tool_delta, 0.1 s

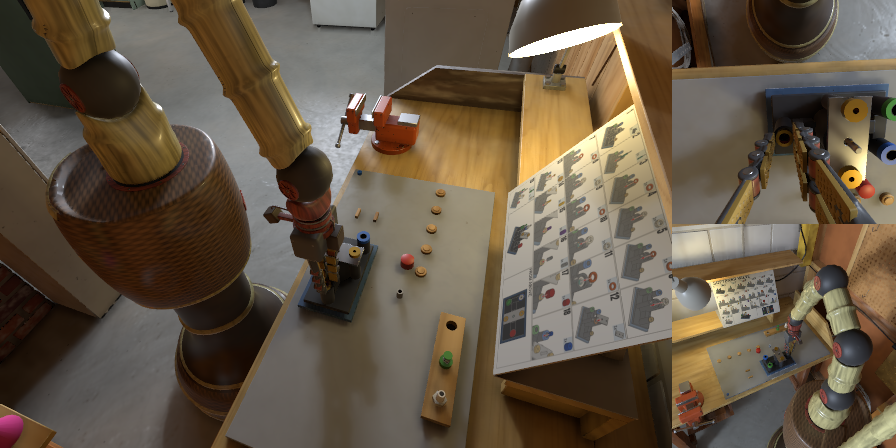R -74 624 415, 0 100 0, 34 0 94, 24. Base. Camera 1522, -6 74 67, 100 8 0

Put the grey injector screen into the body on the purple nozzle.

R500500494500500500500 B500500500
